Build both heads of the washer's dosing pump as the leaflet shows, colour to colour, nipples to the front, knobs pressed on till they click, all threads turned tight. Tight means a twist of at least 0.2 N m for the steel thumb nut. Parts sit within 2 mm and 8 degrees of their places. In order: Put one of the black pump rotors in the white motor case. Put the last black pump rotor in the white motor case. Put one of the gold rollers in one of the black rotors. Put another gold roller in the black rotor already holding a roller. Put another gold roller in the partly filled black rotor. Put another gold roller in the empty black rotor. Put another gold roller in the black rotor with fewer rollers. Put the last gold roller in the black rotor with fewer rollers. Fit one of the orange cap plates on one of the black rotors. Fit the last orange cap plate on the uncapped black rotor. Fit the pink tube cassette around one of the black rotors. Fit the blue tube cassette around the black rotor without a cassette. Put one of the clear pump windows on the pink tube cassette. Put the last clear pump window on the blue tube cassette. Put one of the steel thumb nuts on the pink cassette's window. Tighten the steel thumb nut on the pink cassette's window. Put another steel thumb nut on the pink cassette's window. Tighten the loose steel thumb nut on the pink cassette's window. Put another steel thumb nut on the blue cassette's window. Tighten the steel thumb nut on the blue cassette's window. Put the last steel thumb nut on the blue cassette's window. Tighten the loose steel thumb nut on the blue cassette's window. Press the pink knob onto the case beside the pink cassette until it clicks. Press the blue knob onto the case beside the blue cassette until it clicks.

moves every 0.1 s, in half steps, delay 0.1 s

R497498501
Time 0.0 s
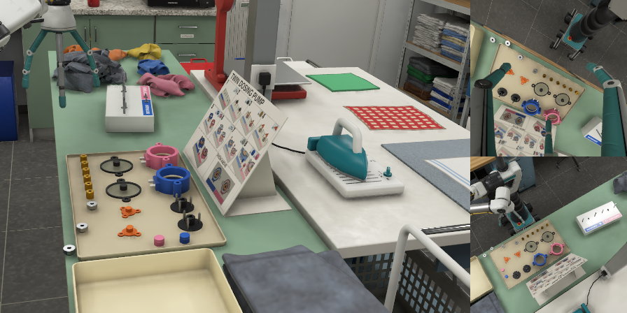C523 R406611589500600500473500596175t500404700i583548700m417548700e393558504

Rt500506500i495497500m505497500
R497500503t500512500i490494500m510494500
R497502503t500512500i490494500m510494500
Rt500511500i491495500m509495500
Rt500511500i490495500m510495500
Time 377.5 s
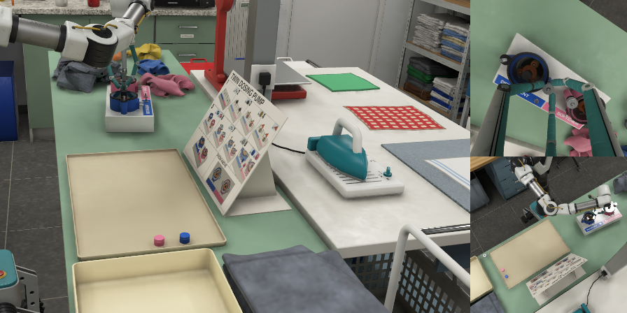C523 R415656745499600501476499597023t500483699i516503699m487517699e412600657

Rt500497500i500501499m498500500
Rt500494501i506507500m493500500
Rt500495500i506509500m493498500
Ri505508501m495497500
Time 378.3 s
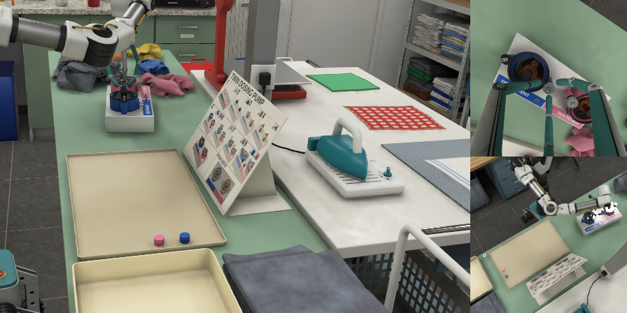C523 R415654745500600500475500597037t500475699i522512699m479513700e412599657

R501462452500484500500
R504472416500478500500m500499500e531486418
R507480388500474500500e537474387
R508488370500472500500e537468368
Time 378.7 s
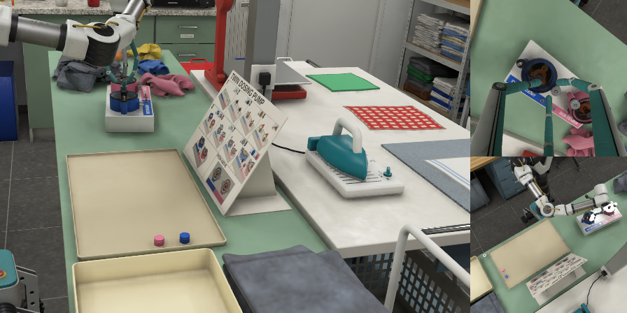C523 R416649734500600501465499594037t500475699i522512699m479512700e416596646

R508492362499472502500
R506498361499472502500
R506500361497472501500
R507502364497472501500
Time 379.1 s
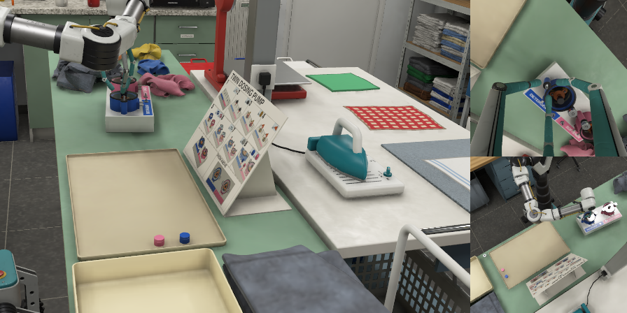C523 R418648710500600501450499587037t500475699i522512699m479512700e420594622

R507502364497472501500
R507502364499472502500
R508504362499472502500
R508504362497472501500
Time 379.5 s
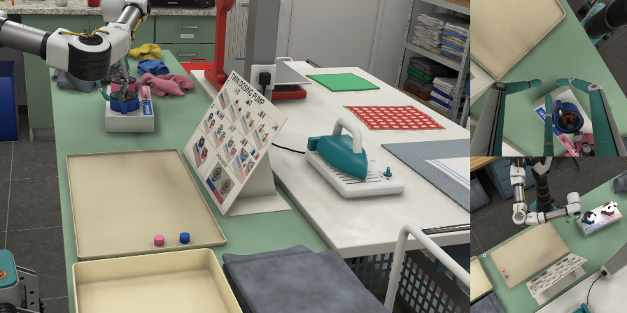C523 R420649687500600501436499577037t500475699i522512699m479512700e417594599

R508506362498472499500
R507506364498472499500
R508508362500472500500
R507506364499472502500
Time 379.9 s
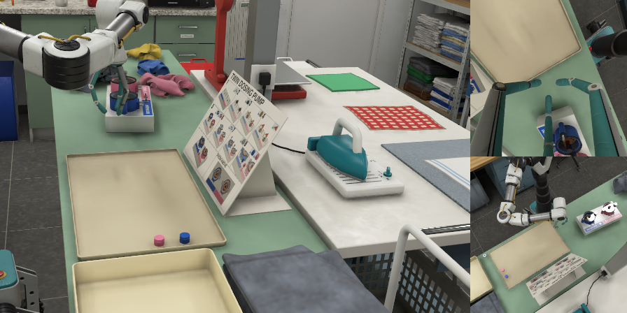C523 R422651663500600501424500565037t500475699i522512699m479512700e408591576

R507508364499472502500
R509508365497472501500
R507510364498474499500
R508510362498474499500
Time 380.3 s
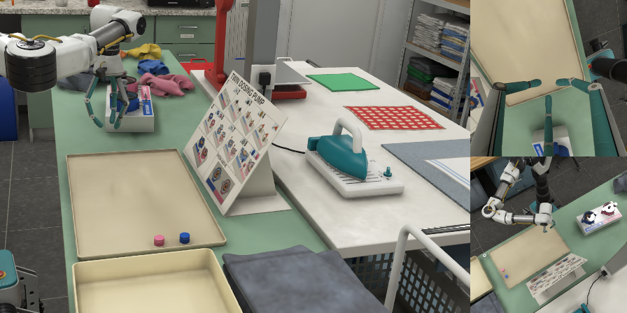C523 R423653640500600501415499552037t500475699i522512699m479512700e395586556

R508510362500472500500
R508510362500472500500
R509510365500472500500
R507512364498472499500
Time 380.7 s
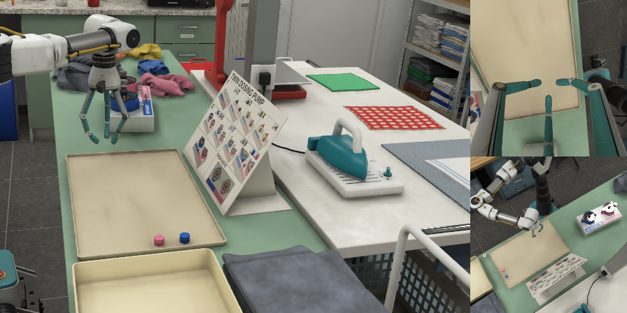C523 R425655616500600501407499538037t500475699i522512699m479512700e377578541

R509512365498472499500
R507514364498472499500
R510514363500472500500
R508514362500472500500
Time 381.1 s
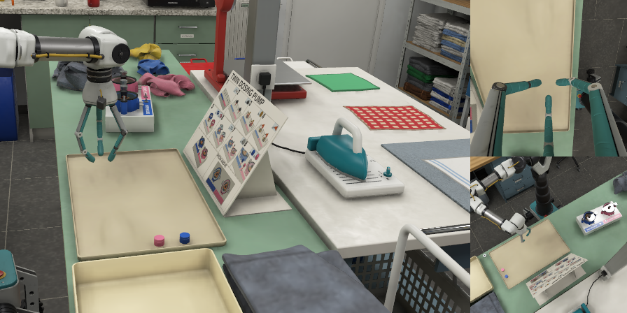C523 R427658593500600500402499522037t500475699i522512699m479512700e362570533

R508514362500472500500e432466478
R508516362498472499500e440474483
R509516365498472499500e450480486
R509518365498472499500e460484490
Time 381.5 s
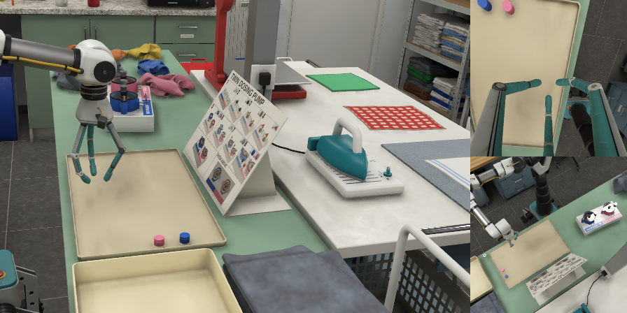C523 R429661569499600500400499506037t500475699i522512699m479512700e352564530

R509518365500472500500
R507522364500472500500
R509522365499472497500
R509524365499472497500
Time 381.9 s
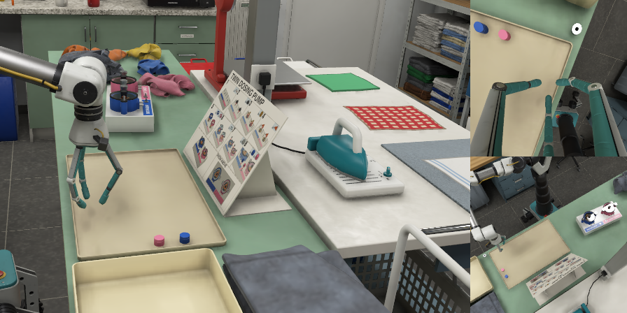C523 R431665546499600501401499489037t500475699i522512699m479512700e348562529

R509526365498472499500
R507530371498472499500e512524500
R508536379498472499500
R506536401499472497500
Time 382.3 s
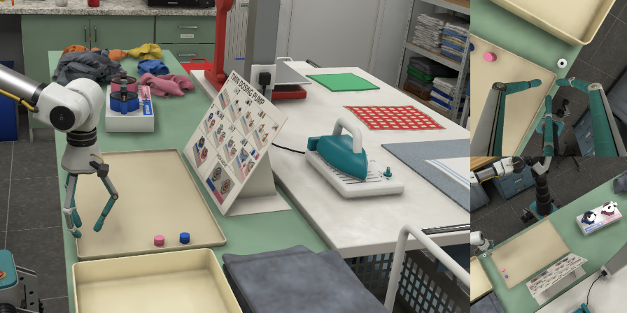C523 R432670523499600501404499473037t500475699i522512699m479512700e349565529

R502538427498472499500
R501528456498476499500
R500516481
hold
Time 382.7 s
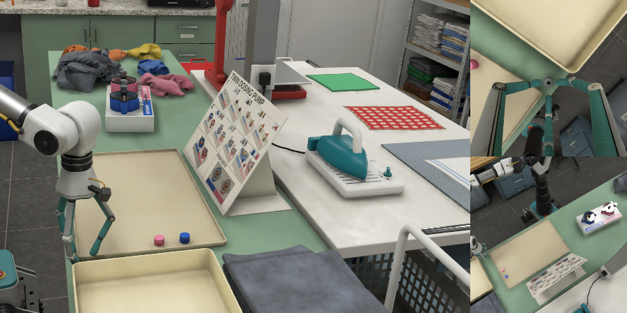C523 R433676513499600500408499460037t500475699i522512699m479512700e352567530

hold
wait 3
R498496503
hold
hold
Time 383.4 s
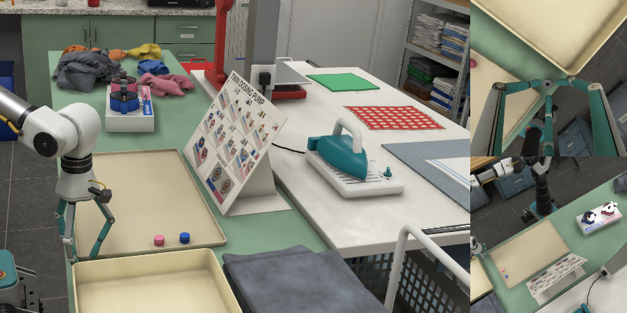C523 R433676513499600500409500459037t500475699i522512699m479512700e351567530

R499514506
R499532509
R501540510
R500534504i501500501
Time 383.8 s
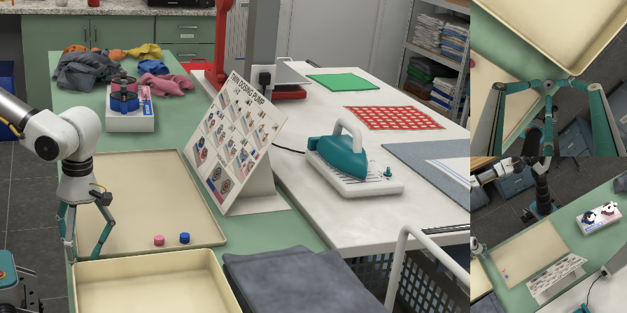C523 R433680514499600500409499460036t500475699i520512699m479512700e353568530

Ri502500501
R497506501
hold
Ri502500501
hold
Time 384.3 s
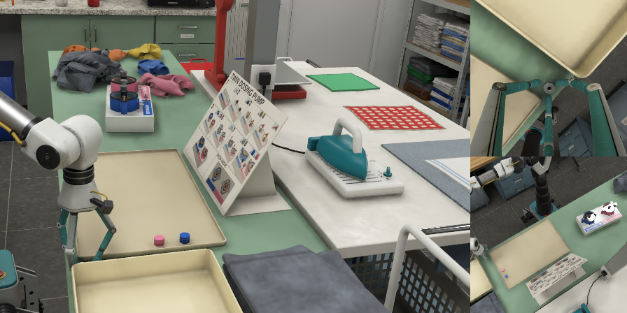C523 R434683514500600500409499460036t500475699i521513700m479512700e354569530

Ri502500500
Rt500504501i495497500m505497500
hold
Rt500505500i495497500m505497500
Rt500506500i495497500m505497500
Rt500506500i495497500m505497500
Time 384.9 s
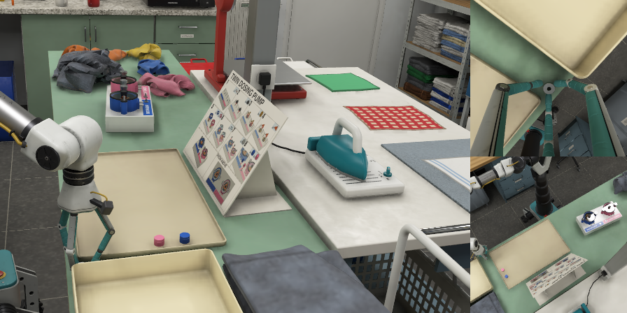C523 R434683514499600500409499460025t500480700i516509700m484509700e354569530

Rt500501500i499499500m501500500
Rt500504498i493496497m506497498
Rt500509496i487493494m512493495
Rt500511496i486492494m514492494
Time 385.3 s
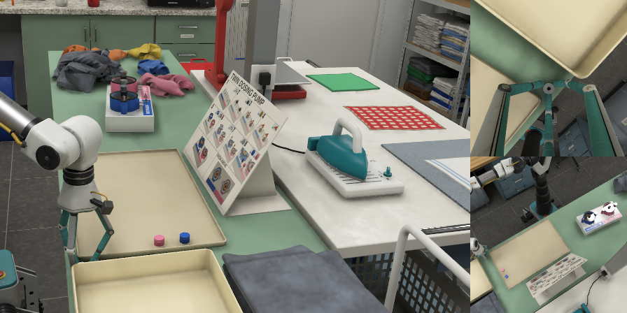C523 R434683514499600500409500460022t500483700i515509700m485509700e354569530

Rt500509497
R498484503500498500500
R497462505500496500500i487494495
R497446517500486500500
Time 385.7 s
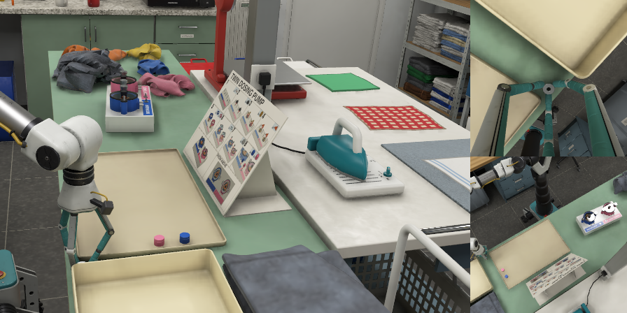C523 R434682514499600500409499459020t500484699i515508699m485508699e354569530

R494442541500474500500
R492448568500460500500
R490456590500454500500
R491462604500452500500e488498497
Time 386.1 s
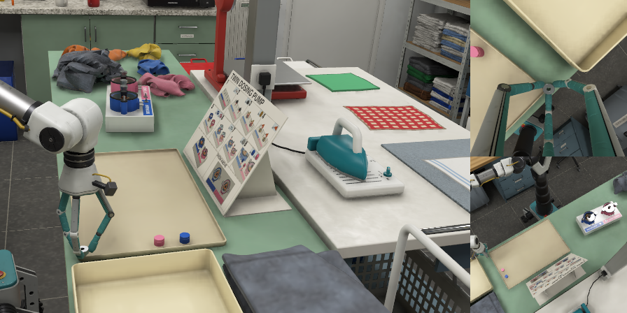C523 R433673521500600500417500445021t500484699i514508699m485508699e349565529

R491466611500452500500
R491468616500452500500
R491470616502452501500
R490472618502452501500
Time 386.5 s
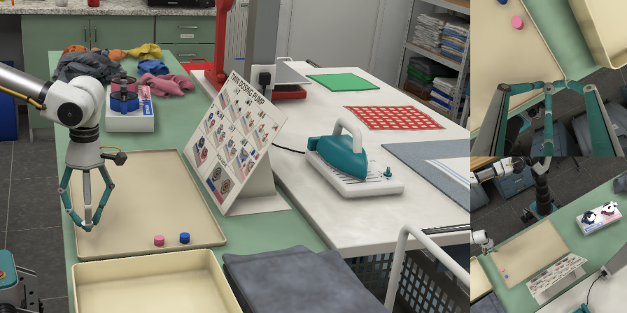C523 R432668540500600499435499424021t500484699i514508699m485508699e348564529

R491474616502452501500
R491476616500452500500
R490478618500452500500i486495496
R490478618500452500500
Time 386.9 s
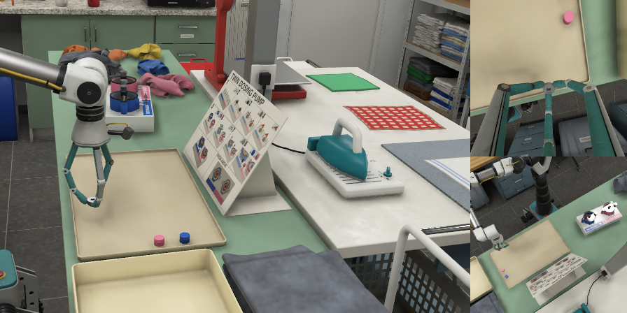C523 R431664559500600499459499409021t500484699i514508699m485508699e351565530

R490478618502452501500e537526508
R490478618502452501500
R491480616502452501500
R489480615502452501500
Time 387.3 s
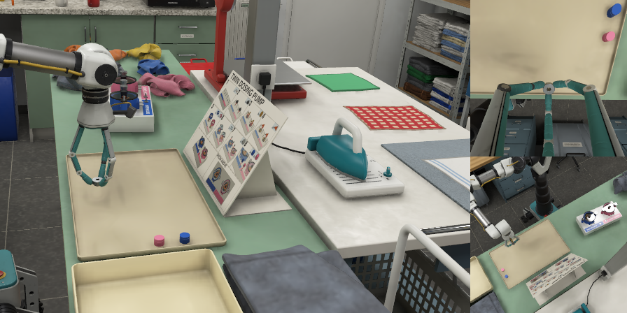C523 R430661579500600500487500401021t500484699i514509700m485508700e358569532

R488482617500452500500
R488480617500452500500
R490482618500452500500
R490482618500452500500
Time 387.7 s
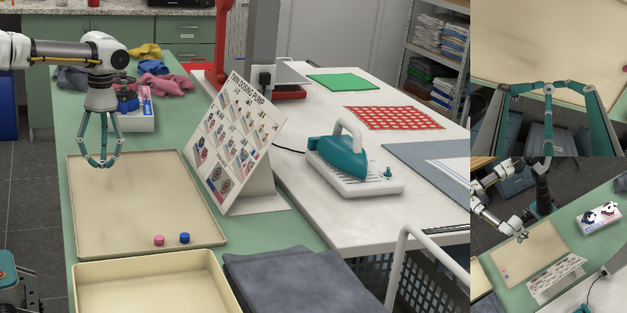C523 R428658598500600500515500401021t500484699i514509700m485508700e368574536

R490482618500452500500
R487482618500452500500
R490482618500452500500
R488484617500452500500
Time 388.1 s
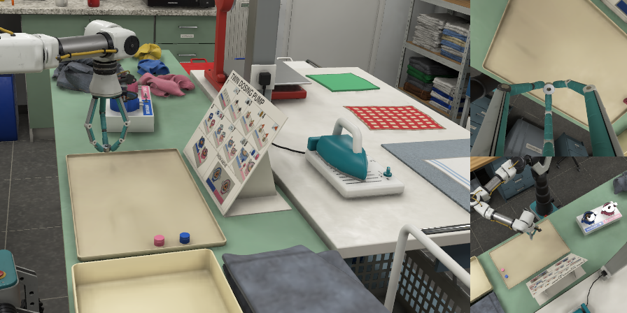C523 R427656618500600499542499409021t500484699i514509700m485508700e382580544

R490484618500452500500
R488486617500452500500e575526573
R490486618500452500500
R488486617500452500500
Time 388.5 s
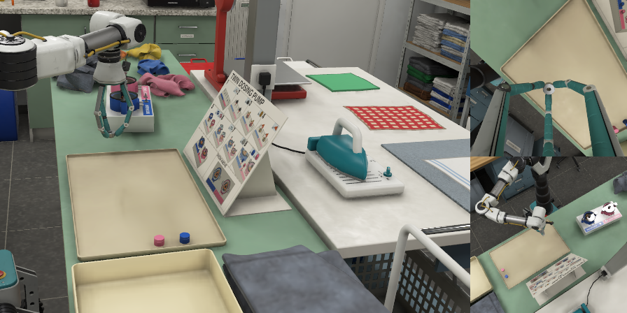C523 R426654638500600499566500425021t500484699i514509700m485508700e396586558

R488486617502452501500m515493495
R488486617503452499500
R490486618501452498500
R490486618501452498500
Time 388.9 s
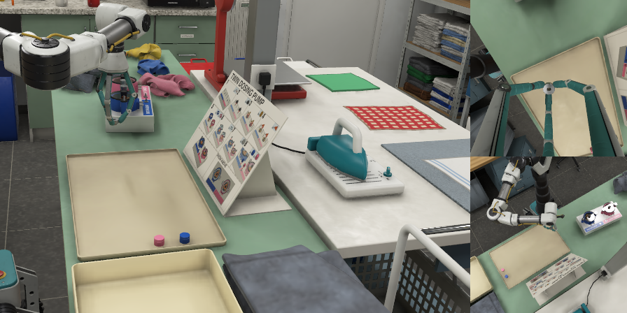C523 R424652658500600500585500447021t500484699i514509700m485509700e408590574

R490488618501452498500
R488488617500452500500
R488490617500452500500
R488490617501452498500
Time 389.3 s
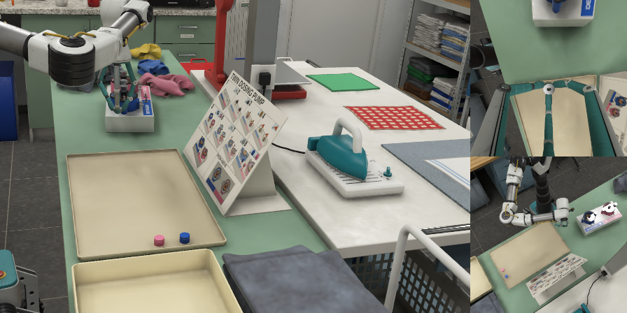C523 R423650677500600500596500473021t500484699i514509700m485509700e416591593

R488492617501452498500
R488492617501452498500
R490494618501452498500
R490498613501452498500
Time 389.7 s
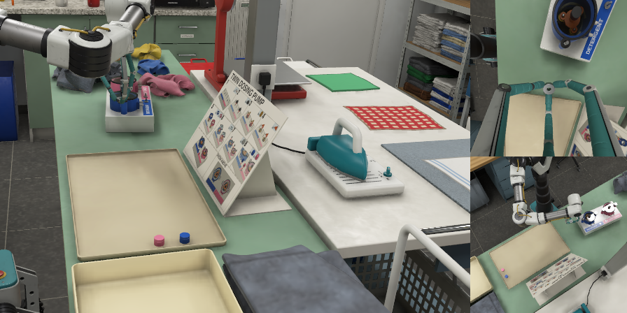C523 R422649697500600500600500501021t500484699i514509700m485509700e420591613

R490500606501452498500
R490502587501454498500t500507498
R491508565500454500500
R494510541500464500500
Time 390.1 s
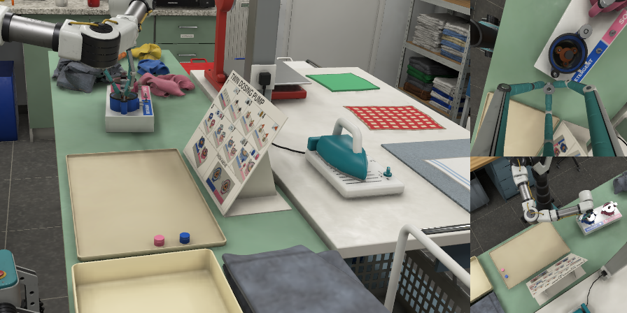C523 R420650715501600500596500528021t500484699i514509700m485509700e420590628

R498506520503478499500
hold
hold
R496498500500500500500
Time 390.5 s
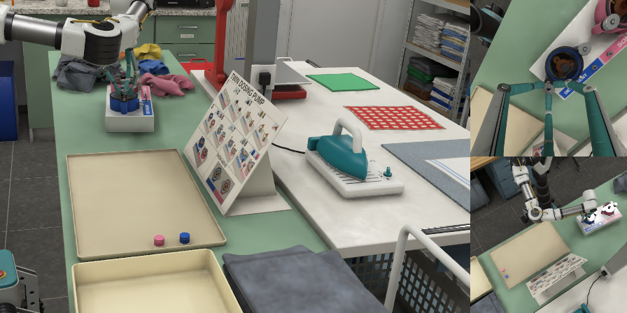C523 R420651718501600501591499541021t500484699i514509700m485509700e420591630

hold
hold
R495500501
R493504503
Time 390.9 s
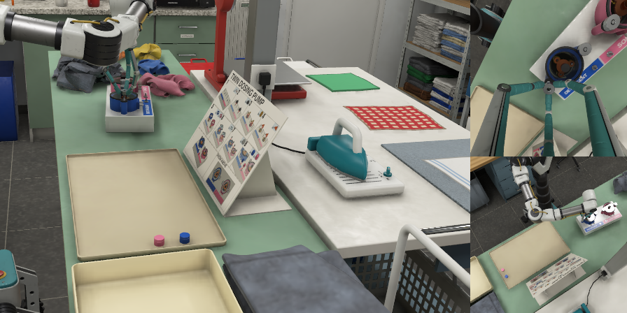C523 R420651718500600500591499540021t500484699i514509700m485509700e420591630

R493508503
R495510501
R497508501
hold
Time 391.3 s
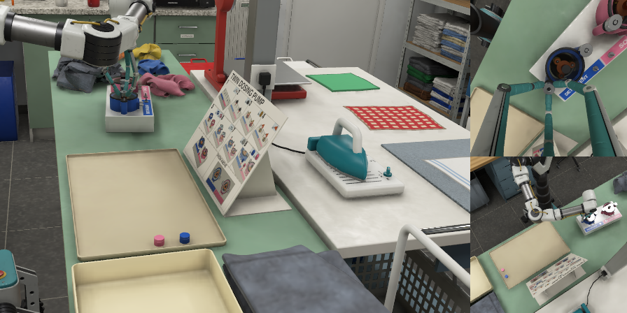C523 R420653718500600500591499540021t500484699i514509700m485509700e420592630

hold
hold
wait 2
R496498500
hold
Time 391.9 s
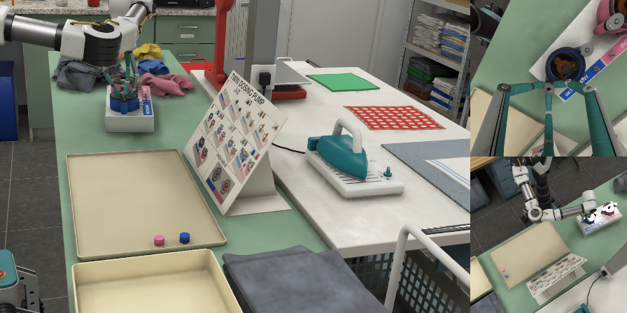C523 R420653718500600500591500540021t500484699i514509700m485509700e420592630

hold
hold
R496504500t499508498i485493494m517492493
R496508500500508500500t499508498i484493494
R496510500500546500500t499508498
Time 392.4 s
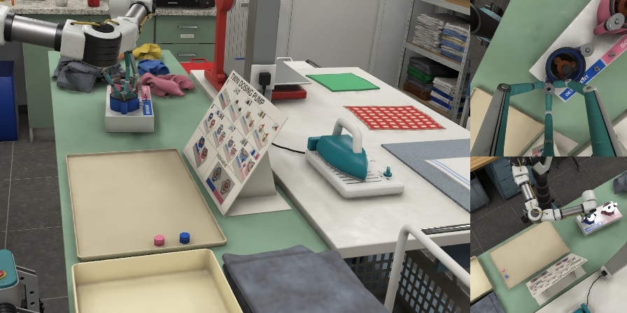C523 R420654718500600501591499540020t500484699i514509700m485509699e420592630

R497504501500590500500m517491494
R497500501500624500500
R497498501499638502500
R498498499499640502500
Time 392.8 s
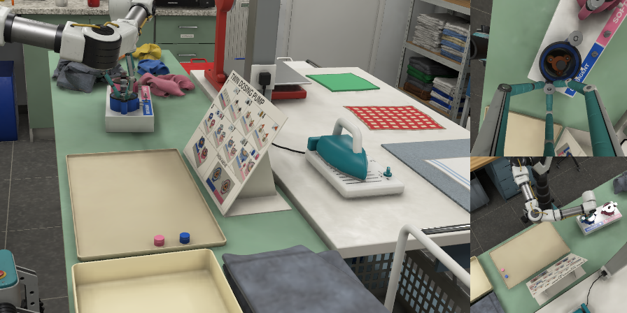C523 R420655718501600500600499491020t500485699i515508700m486510699e419594630

R498498499499642502500
R497498498498642499500i482495494m515489494
R497498498498642499500
R496498500498642499500
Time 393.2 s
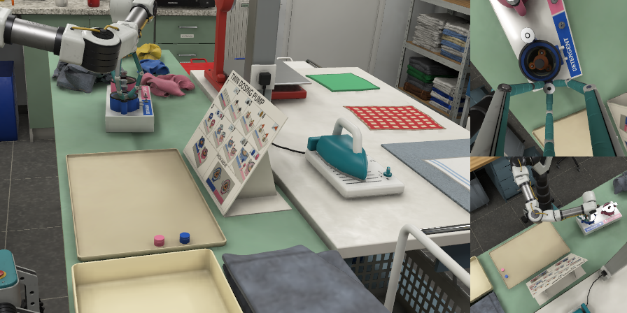C523 R420655718500600500561500421020t500484699i516507700m487509699e419596631

R496498500500642500500i481497494m515489493e502496497
R496498500500642500500
R497498498500642500500m514489494
R494498499500642500500
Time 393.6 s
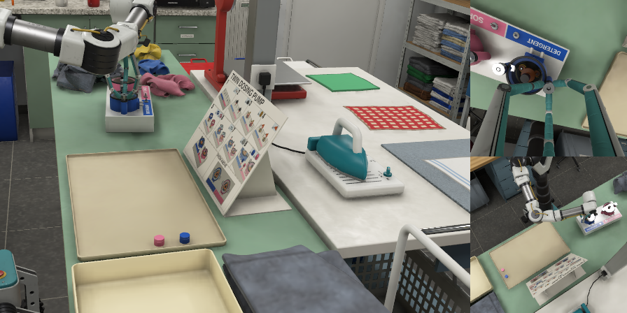C523 R420655718500600500483500401020t500483699i515508699m486508699e419597630

R494498499500642500500e497510501
R496498500499642502500e501494498
R496498500499642502500
R496498500499642502500
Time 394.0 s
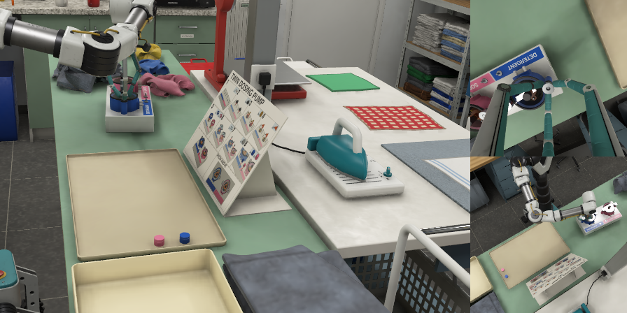C523 R420655718500600500416500446020t500482699i514507699m485507699e419597630

R495498501498642499500
R495498501498642499500i484497495m516492494e500500500
R495498501498642499500e502490497
R496498500500642500500
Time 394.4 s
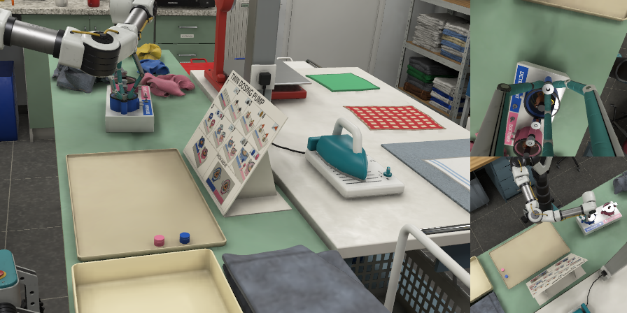C523 R420655718500600500403500525020t500482699i513508699m484507699e419597630

R496498500500642500500
R497498501500642500500
R497498501500634500500i486495495m518493493
R497498501500596500500
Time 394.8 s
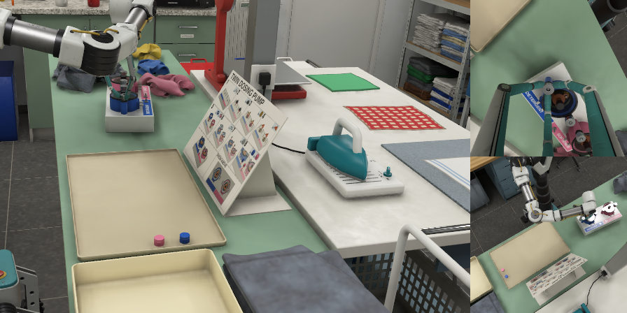C523 R420655718500600500453500588020t500483699i513509699m484507699e418599631

hold
hold
R497498501500504500500
hold
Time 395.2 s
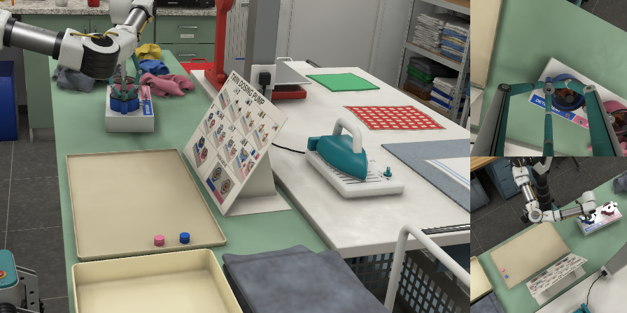C523 R420655718500600500483500599020t500484699i513509699m484509699e418600631

hold
hold
R497498501500492500500t500504499i493497498m509496498
R497498501500478500500t500501500i499500500m500500501
R497498501500442500500t500499500i501500500m499500500
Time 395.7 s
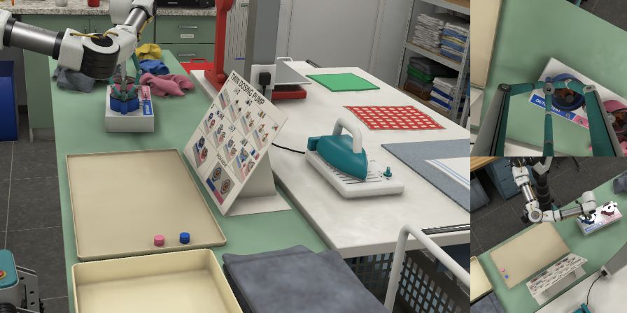C523 R420655718500600500482500598021t500484699i514509699m484509699e418599631

R496498502500406500500t500498500i501501500m499501500
R496498502500378500500t500498500i502501500m499502499
R496498502500368500500t500498500i502501500m499502500
R497496501500364500500t500497500i503501500m498502500
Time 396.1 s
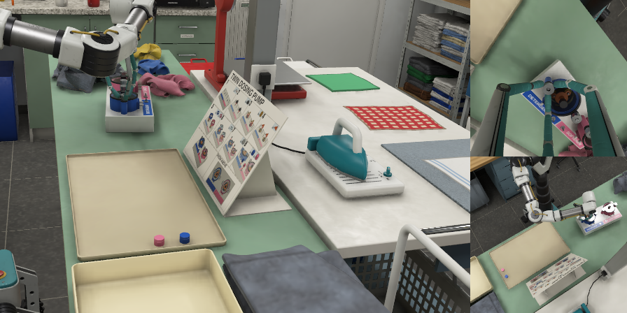C523 R420655718499600500434500575026t500481699i515511700m482510699e419597630

R497496501500364500500i503501500m499500500
R497498501500364500500t500498500i503501500m500501500
R497498501501364498500i502500500
R497498501500364500500t500499500
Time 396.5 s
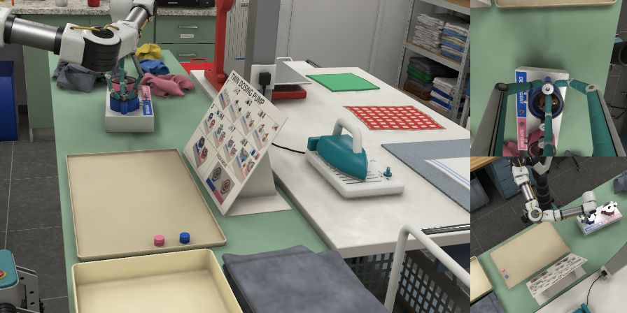C523 R420655718499600500400499506032t500478700i519512700m480511699e419594630

R496498500500364500500
R497498501500364500500
R497496501500364500500
R497496501500364500500
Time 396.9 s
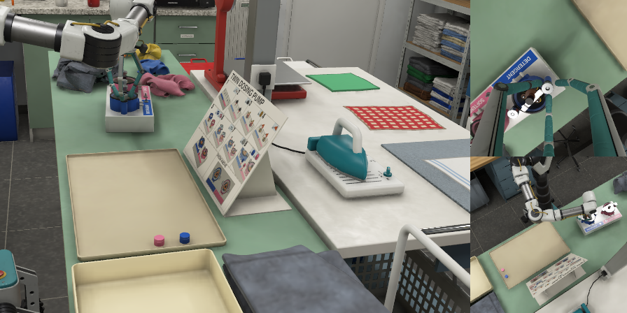C523 R420655718500600499426499432032t500477700i519512700m481512699e420592630

R496496502500364500500
R496498502500364500500
R497498501500364500500
R497498501502364501500
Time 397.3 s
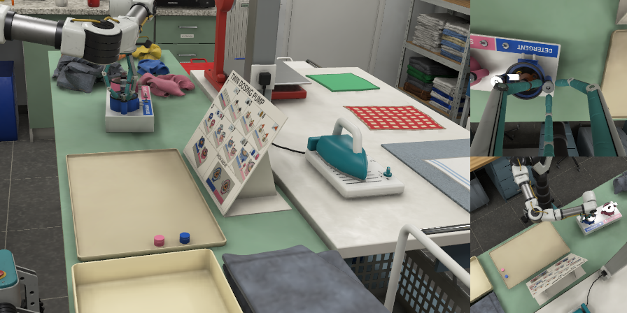C523 R420655718500600499497499400032t500477700i519512700m481512699e420589630

R497498501502364501500
R497498501500364500500
R497498501500364500500
R497498501500364500500
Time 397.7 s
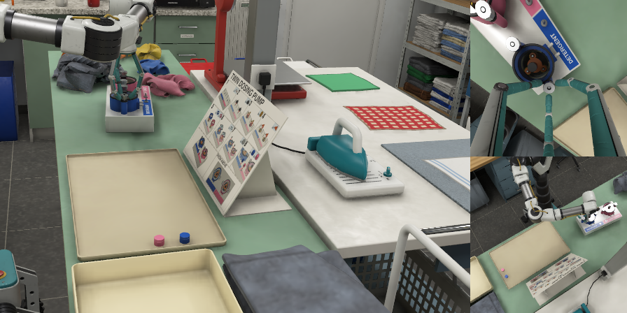C523 R420655718500600500569500428032t500477700i519512700m481512699e420588630

R497498501500364500500
R497498501500364500500
R497496501500364500500
R497496501500364500500
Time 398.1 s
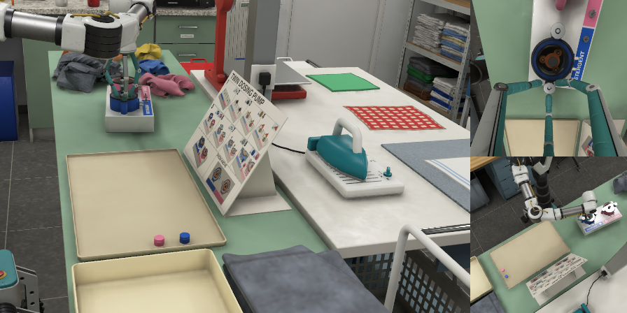C523 R420655718500600500600500499032t500477700i519512700m481512699e421586629

R497498501500364500500
R497498501500364500500
R497498501500372500500
R497496501500410500500
